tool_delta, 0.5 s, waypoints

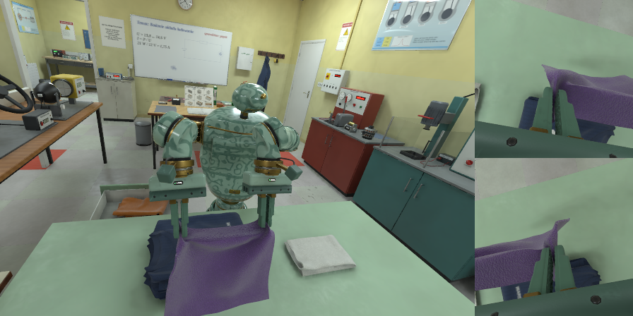R -79 342 345, 15 91 -38, -96 5 -27, 5. L 112 345 405, 7 93 -36, -96 -3 -28, 6. Base. Camera 1459, 5 41 91, 99 -13 0

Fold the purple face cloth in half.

R500498499500500500501 L500499499500500500501 B446584539
